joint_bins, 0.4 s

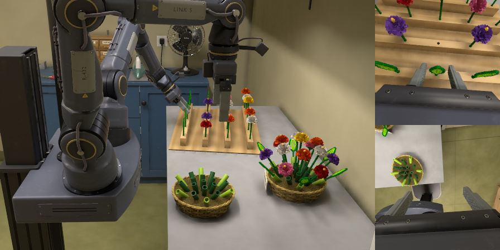R joints 0 6 16 95 -21 86 19, 390 -215 1204, 0 0 -100, 0 -100 0, 110. L joints 73 40 3 84 52 43 -122, 365 635 890, 66 -9 -75, -14 -99 0, 46. Torso joints 581. Base. Camera 256 -1080 1512, 6 92 -38, 100 -6 2

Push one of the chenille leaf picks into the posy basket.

128 128 128 128 128 128 128 255 129 129 129 128 129 129 127 0 128 128 128 128
